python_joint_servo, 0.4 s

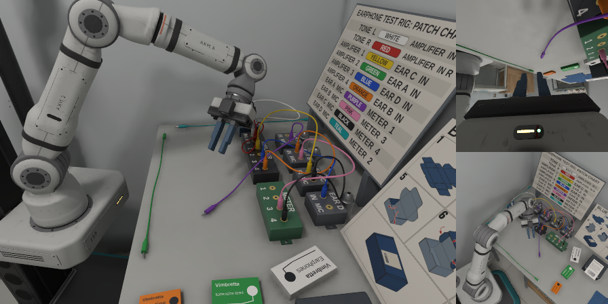R joints -22 27 90 -31 99 -40, 518 65 916, -29 -67 -68, 92 -39 -1, 20. Torso joints 293. Camera 640 -533 1281, -14 84 -53, 99 15 -1
arm.servo_j([-0.390, 0.475, 1.564, -0.546, 1.730, -0.694])
arm.gripper.move(0.020)
torso.move(0.293)

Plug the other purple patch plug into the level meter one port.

arm.servo_j([-0.392, 0.523, 1.544, -0.597, 1.732, -0.709])
